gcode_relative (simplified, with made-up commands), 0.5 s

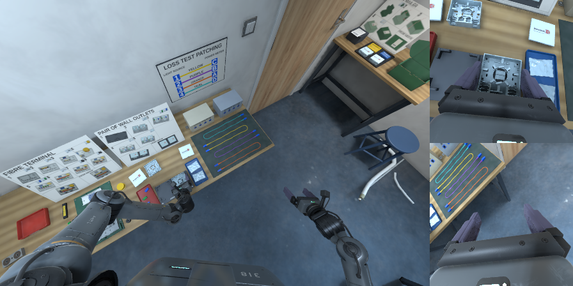R 290 -393 220, 63 12 -77, 3 -99 -14, 94. L 313 230 49, 58 40 -71, 57 -82 -1, 85. Base. Camera 216 4 994, 36 3 -93, 8 -100 0

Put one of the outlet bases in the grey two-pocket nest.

T2 G91 G1 X-0.3 Y0.2 Z-4.6 A0.0 B0.0 C0.0 S76.9
